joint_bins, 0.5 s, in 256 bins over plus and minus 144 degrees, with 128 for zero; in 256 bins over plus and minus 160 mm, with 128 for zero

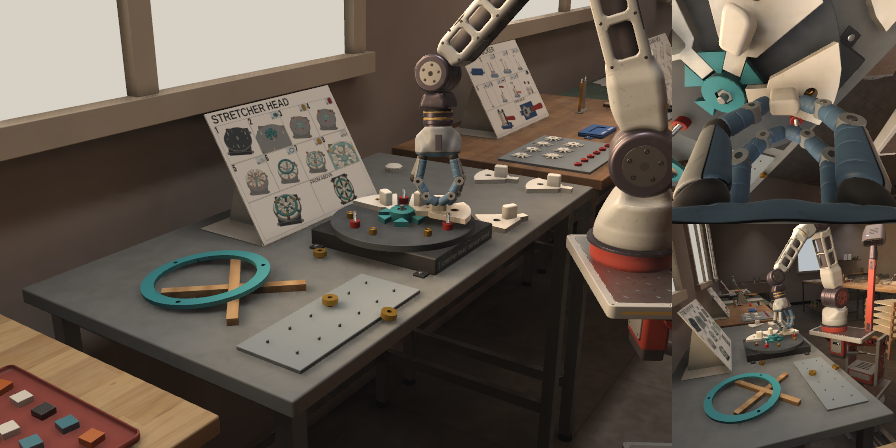R joints 15 12 129 14 44 158, 673 -60 101, -2 18 -98, -100 5 3, 27, tips 18 -20 147, 18 23 147, -18 7 143, -18 -5 142. Torso joints 373. Base. Camera 771 1427 584, 7 -94 -34, -100 -7 -2

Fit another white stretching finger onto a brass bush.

128 129 129 128 126 127 24 128 127 128 128 129 128 128 128 128 128 128 128 128 128 128 128
